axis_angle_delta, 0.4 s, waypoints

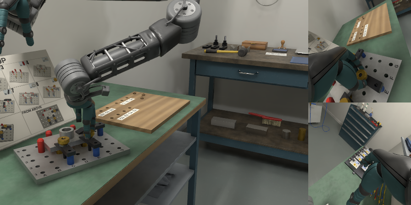R 635 -48 371, 0 0 -100, 100 0 0, 96, tips 15 -12 123, 21 106 124, 4 106 125, -13 107 122. L 418 8 82, 0 0 -100, 96 29 0, 24, tips 16 -27 124, 24 -66 125, 6 -66 124, -10 -40 60. Base. Camera 1220 390 471, -92 -21 -32, -22 97 1

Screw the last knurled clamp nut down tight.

right position: 0.0 0.0 0.0
left position: 0.0 -0.1 0.2; rotation: 0.01 0.00 -1.00 52.0; gripper: 1.0; thumb: 0.0 -1.3 -0.4; index: -0.1 0.8 -0.2; middle: 0.0 0.4 -0.1; ring: 0.0 -0.1 -0.3
base: 0.0 0.0 0.0
